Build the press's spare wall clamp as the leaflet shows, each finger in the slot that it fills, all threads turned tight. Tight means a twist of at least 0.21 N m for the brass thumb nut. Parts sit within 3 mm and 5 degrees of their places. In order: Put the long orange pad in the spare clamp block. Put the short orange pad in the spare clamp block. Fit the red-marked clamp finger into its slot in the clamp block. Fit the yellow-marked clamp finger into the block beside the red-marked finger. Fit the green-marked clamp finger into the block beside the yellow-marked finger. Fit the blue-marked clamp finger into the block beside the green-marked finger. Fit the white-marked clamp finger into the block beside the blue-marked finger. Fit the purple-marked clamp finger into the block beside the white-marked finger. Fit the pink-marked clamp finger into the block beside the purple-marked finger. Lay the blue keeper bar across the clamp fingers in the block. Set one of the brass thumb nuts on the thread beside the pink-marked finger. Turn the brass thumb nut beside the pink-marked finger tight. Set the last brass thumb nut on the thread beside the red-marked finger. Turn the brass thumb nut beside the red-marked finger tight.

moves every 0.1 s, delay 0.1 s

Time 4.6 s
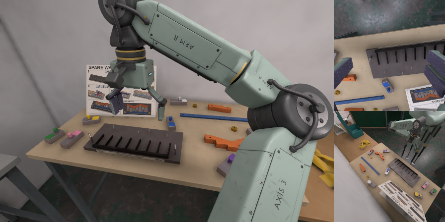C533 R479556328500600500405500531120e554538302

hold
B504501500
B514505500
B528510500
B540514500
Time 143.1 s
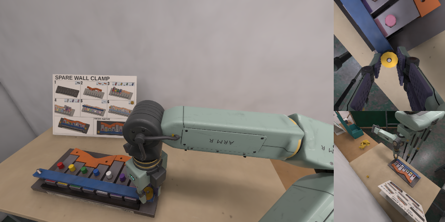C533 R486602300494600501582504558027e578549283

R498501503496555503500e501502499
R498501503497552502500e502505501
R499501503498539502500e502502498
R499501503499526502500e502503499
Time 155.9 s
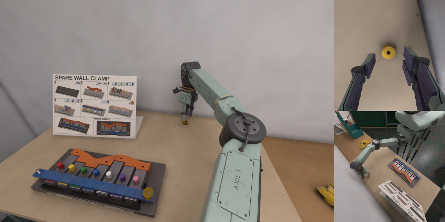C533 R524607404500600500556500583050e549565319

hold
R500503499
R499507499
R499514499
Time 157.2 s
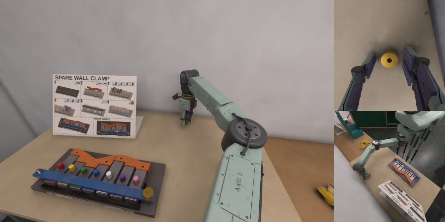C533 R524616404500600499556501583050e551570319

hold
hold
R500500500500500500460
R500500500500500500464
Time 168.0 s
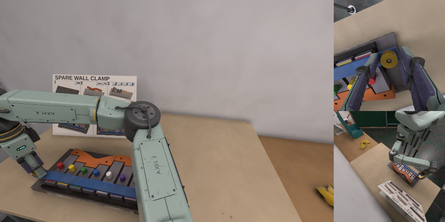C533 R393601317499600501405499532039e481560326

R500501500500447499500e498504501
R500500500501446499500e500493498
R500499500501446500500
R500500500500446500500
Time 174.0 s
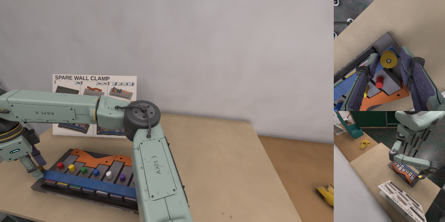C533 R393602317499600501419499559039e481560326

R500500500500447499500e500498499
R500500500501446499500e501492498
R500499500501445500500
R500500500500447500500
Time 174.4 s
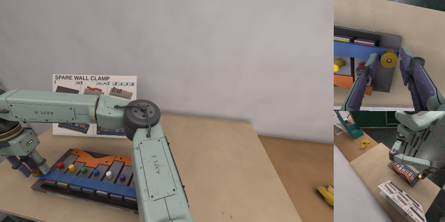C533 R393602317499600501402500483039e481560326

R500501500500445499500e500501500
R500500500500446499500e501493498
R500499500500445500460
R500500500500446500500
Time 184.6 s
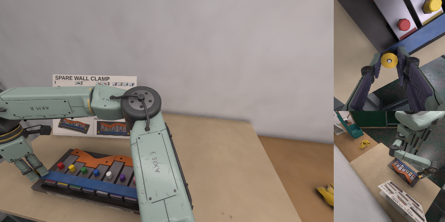C533 R393602317500600500557500418028e483547322

R500500501501469500500e500510504
R500500500501451500500
R500500500500447500500
R500500500500448499500
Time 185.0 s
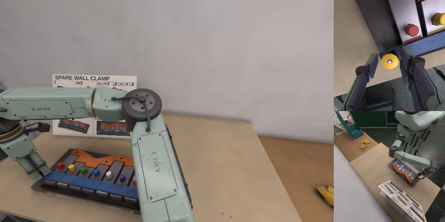C533 R393602317499600500594501465040e483551324

R500500500500448500500
R500500499500447500500
R500500500501447500500
R500501500501447499500
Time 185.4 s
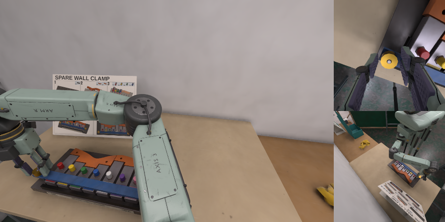C533 R393602317499600500591500542040e482556325

R500501500500447499500e497513503
R500500500500448500500
R500500500500448500500
R500500500501447500500
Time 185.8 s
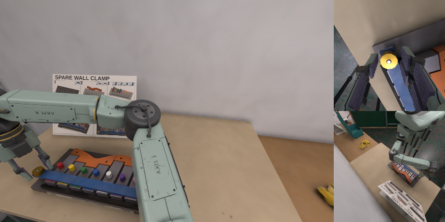C533 R393602317499600500533500594040e481560326

R500500500500448500500e500495499
R500500500500447499500
R500499500501446500500
R500501500500446500500
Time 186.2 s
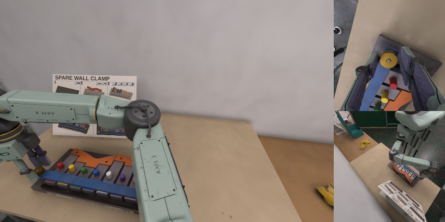C533 R393602317499600501456499590040e481561326

R500500500500448499500e502496499
R500500500500447499500
R500500500501447500500
R500501500500447500500e500503501
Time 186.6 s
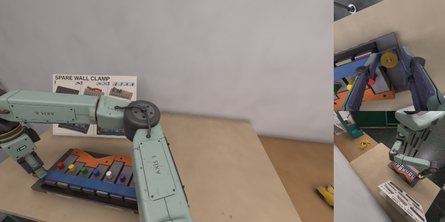C533 R393602317500600500405500533040e481561326

R500500500500447500500e503494499
R500500500500448500500
R500500500501448500500
R500500501501448500500e499504501
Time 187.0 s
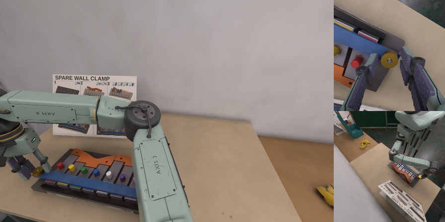C533 R393602317499600501415500447040e481561326

R500500500500446499460e501493498
R500500500500446499500
R500499500500450500500
R500500500500469500500
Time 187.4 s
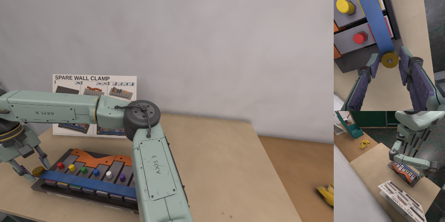C533 R393602317500600500467500406029e481561326

hold
hold
R500500500500500500500
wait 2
R500500500500523500500
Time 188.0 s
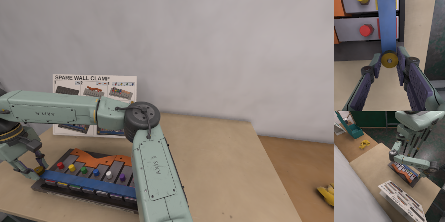C533 R393602317500600500477500403027e481561326

R500500500500545500500
R500500500500553500500
R500500500500554500500
R500500500500554501500
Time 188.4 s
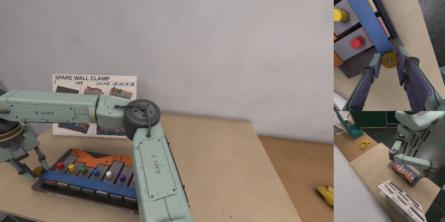C533 R393602317500600500424500435027e482558325

R500500500500555501500
R500500501500556501500
R500500501500555501500
R499500501500555501500
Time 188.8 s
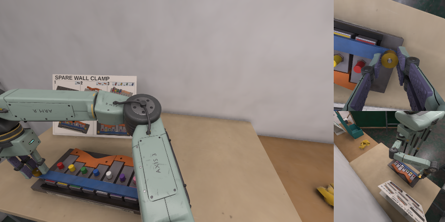C533 R393602317500600500401500511027e483553324

R499500501500554501500
R499500501500554501500e501499500
R499500501500555501500
R499500501500554501500e501497499
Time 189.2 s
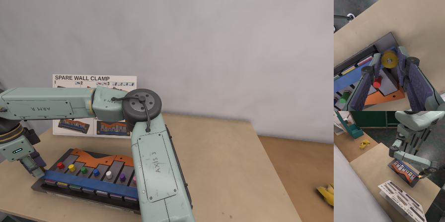C533 R393602317500600500449500586027e483550323

R499500501500552500500e501503501
R499500501500543500500
R499500501500530500500
R499500501500525501500
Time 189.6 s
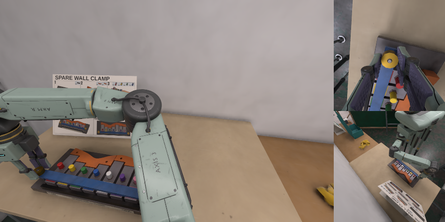C533 R393602317500600500505500600027e483550323

R500500502500524501500
R500500502500524500500e500507503
R500500502500524500500e498511504
R500500502500524500500
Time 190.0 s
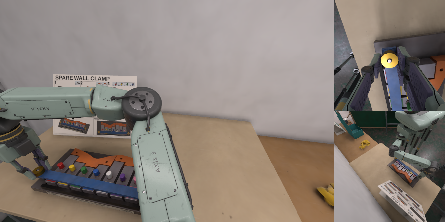C533 R393602317500600500539500592027e483551323

R500500502500524501500
R500500502501524501500
R500500502501524500500
R500500502500518500500e499500500
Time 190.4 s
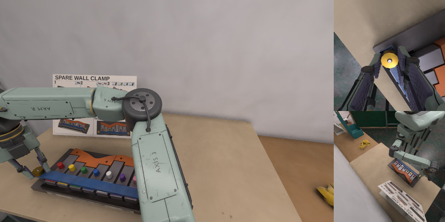C533 R393602317499600500569500573028e483549323

R500500502500512500500e499505502
R500500502500509500500e499507503
R500500502501509500500e499507503
R501500501501509500500
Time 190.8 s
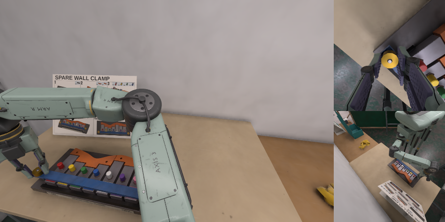C533 R393602317500600500581501559028e483552324

R501500501500509500500
R501500501500515500500
R501500501500520500500
R501500501500517500500
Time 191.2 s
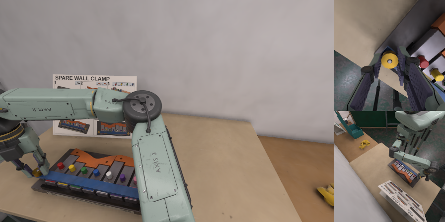C533 R393602317499600500591501542028e483551323

R501500500500511499500
R501501500500508499500
R501500500500508500500
R501500499500508500500
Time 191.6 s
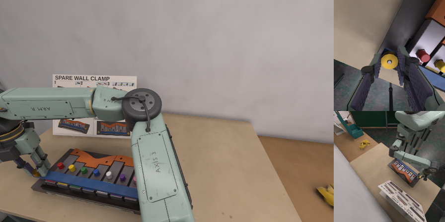C533 R393602317499600500596501527027e484550323

R500500499500509500500
R500500499500515500500e498509503
R500500499500520500500
R500500499499518500500
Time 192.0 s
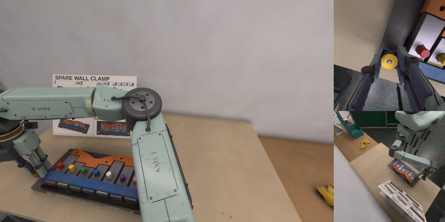C533 R393602317499600501600501505027e483551323

R500500500500500500500
hold
hold
hold
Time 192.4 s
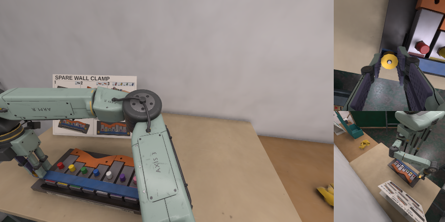C533 R393602317499600501600501504027e483551323

hold
R500500500500500500500
R500500500500505500500
R500500500500510500500
R500500499500513500500
R500500500500514500500
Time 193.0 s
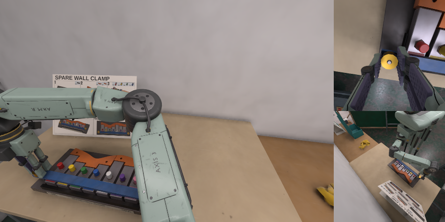C533 R393602317500600501600501496028e483550323

R500500500500509500500
hold
hold
R500500500500502500512
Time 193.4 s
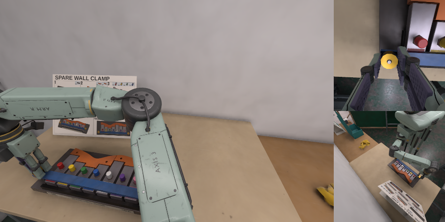C533 R393602317500600501599500487028e483550323

hold
hold
hold
R500499500
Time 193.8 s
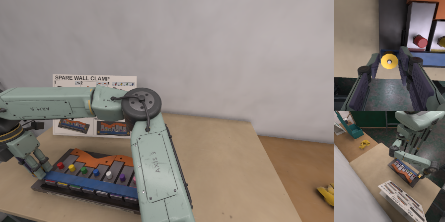C533 R393602317500600501599500485040e483549323

R500494500
R502487499500498500500
R511478498500495500500
R522473496500490500505
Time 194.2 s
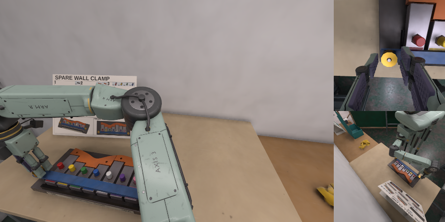C533 R394598317500600501599500487040e485547322

R538480493500483500500
R550491491499477500500
R559498490499473500500e555509508
R561500489499473499500e555514506
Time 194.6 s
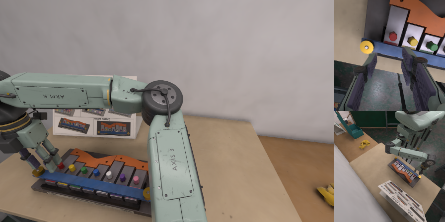C533 R415591313498600501598501520045e504546324

R563500489500472499500e556517503
R562500489500472499500
R562501489499472498500e556515493
R563501488499471498500e558510485
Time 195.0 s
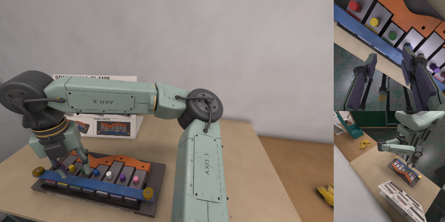C533 R438591309498600501585501553045e529553324

R564500488499471499500e562505476
R564500488499471499500e563502468
R561501489499472498500e560502463
R559503489499473498500e559500454
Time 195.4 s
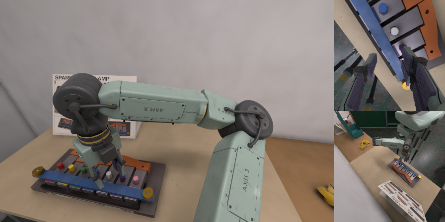C533 R469591304499600501550500586045e556555311

R549509491499478499500e550501454
R536515493499484499500e536503462
R520516496499490499500e521505478
R508513498
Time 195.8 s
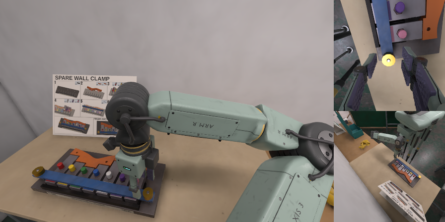C533 R485596301499600500528500596045e573557295

R502512500
R501511501
R500509500500500500500
R500506500500500500460
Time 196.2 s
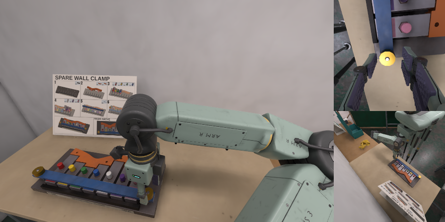C533 R486601301500600499526501596045e574559295

R500503500500500500460
R500501500500500500460
R500500500500500500460
hold
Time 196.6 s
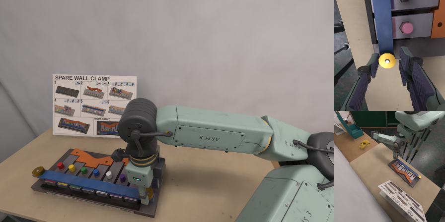C533 R486602300499600499526501597028e574560295

hold
hold
hold
R501500504501507500500
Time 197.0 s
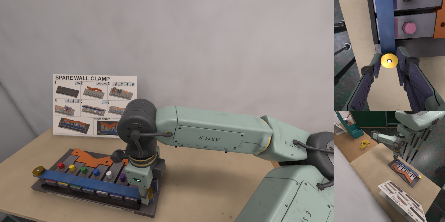C533 R486602300499600498526502597027e574560295

R501500504501514500500
R501500504501517499500
R502500503501518499500
R502500503501518499500
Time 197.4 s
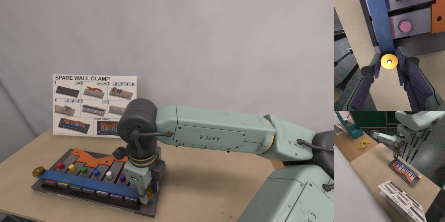C533 R485602300499600498543502590027e575556292

R502500503501518499500
R501500503501514500500
R500500501500494500500
hold
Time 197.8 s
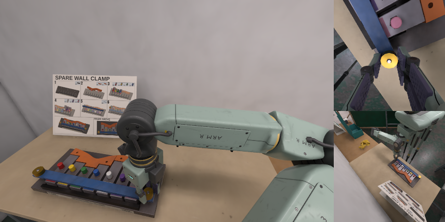C533 R486602300499600499559502581028e575553291

hold
hold
hold
R499500502501506500500
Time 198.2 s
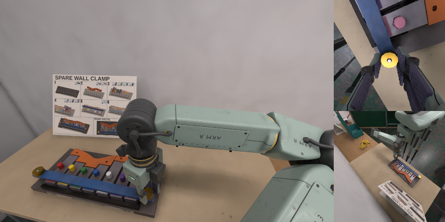C533 R486602300500600498552502586027e575554291

R499500502501511500500
R499500502500514501500
R499500502500514501500
R499500502501509500500
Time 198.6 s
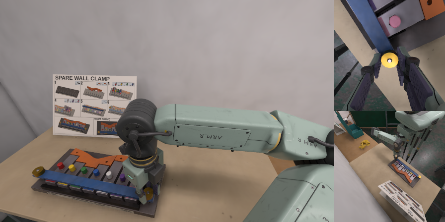C533 R486602300499600498565502576028e575551289

hold
hold
R500500502500506500500
R500500502500512500500
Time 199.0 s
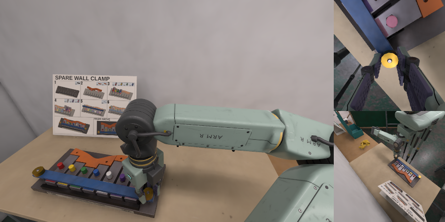C533 R486602300500600498569502572028e575550288

R500500502501515500500
R500500502501515500500e501500499
R500500501501514500500e501509506
R500500501500514500500
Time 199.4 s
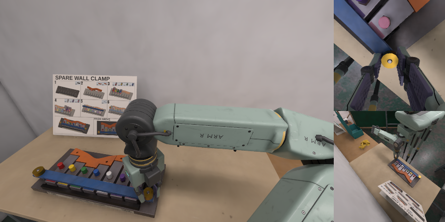C533 R485602300499600499582501557028e575550288

R500500501500514500500
R500500501500514500500
R501500500500514500500e500501500
R501500500500514500500e500509506
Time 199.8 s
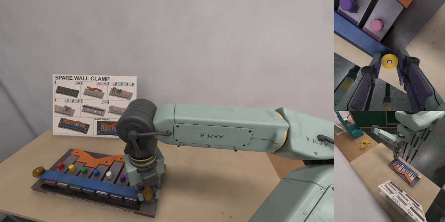C533 R485602300499600499592501539027e575548287

R500500500500514499500
R500500500500514499500e500496498
R500500499500513500500e500503501
R500500500500499500500e500500500
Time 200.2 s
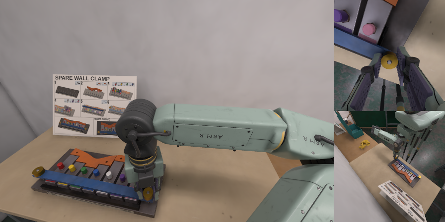C533 R486602300500600499598501521028e575549288

hold
hold
hold
hold
R500500500500505500500
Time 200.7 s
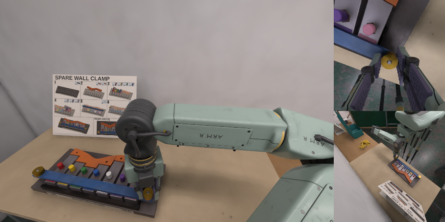C533 R485602300500600499597500525027e575548287

R500500500500511500500e500502501
R500500500500514500500e500508506
R500500500500514500500
R500500500500509500500
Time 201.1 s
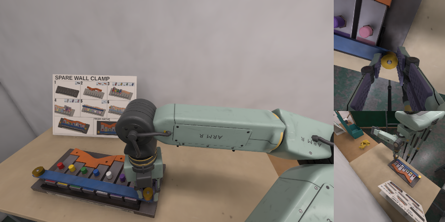C533 R486602300500600499600500510028e575550288

R500500500500504500500
hold
hold
R500500500500502500512
hold
